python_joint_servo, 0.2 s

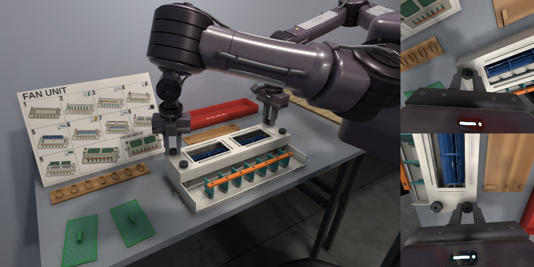R joints 103 25 -113 105 -71 7 84, 439 -78 97, 0 0 -100, 100 -9 0, 24. L joints 112 50 -128 93 -68 12 -87, 508 313 98, 0 0 -100, -62 -79 0, 24. Torso joints 705. Base. Camera -76 700 569, 66 -56 -51, -65 -76 1
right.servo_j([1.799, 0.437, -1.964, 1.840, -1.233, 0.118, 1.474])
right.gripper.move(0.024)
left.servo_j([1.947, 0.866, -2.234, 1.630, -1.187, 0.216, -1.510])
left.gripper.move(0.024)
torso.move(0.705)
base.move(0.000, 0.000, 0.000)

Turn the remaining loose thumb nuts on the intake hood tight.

right.servo_j([1.797, 0.435, -1.954, 1.838, -1.242, 0.120, 1.954])
right.gripper.move(0.000)
left.servo_j([1.950, 0.869, -2.236, 1.631, -1.180, 0.221, -1.992])
left.gripper.move(0.000)
